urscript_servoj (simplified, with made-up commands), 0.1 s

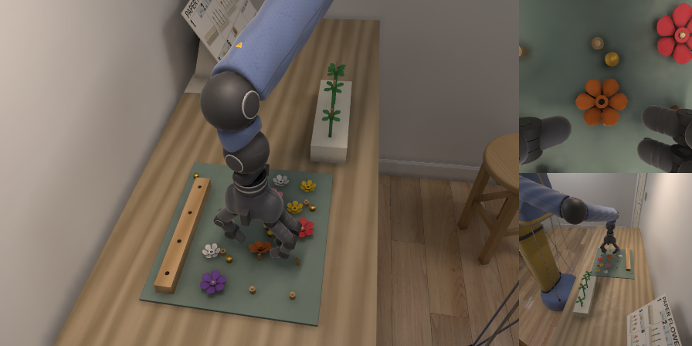R joints 78 10 -107 90 -72 -11 -14, 681 84 56, -1 -2 -100, -100 -6 1, 56, tips 0 -40 166, 15 39 167, -15 39 167. Torso joints 900. Base. Camera 427 575 817, 31 -63 -71, -92 -38 -6
servoj([1.3647, 0.1832, -1.8680, 1.5703, -1.2639, -0.1996, -0.2391])
rq_move(161)
set_thumb([0.000, -0.040, 0.166])
set_index([0.015, 0.039, 0.167])
set_middle([-0.015, 0.039, 0.167])
set_torso([0.900])
set_base([0.000, 0.000, 0.0000])

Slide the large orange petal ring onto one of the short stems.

servoj([1.3987, 0.1625, -1.9169, 1.5625, -1.2403, -0.1540, -0.1268])
rq_move(160)
set_middle([-0.015, 0.039, 0.166])
set_torso([0.899])
set_base([0.000, 0.000, -0.0001])
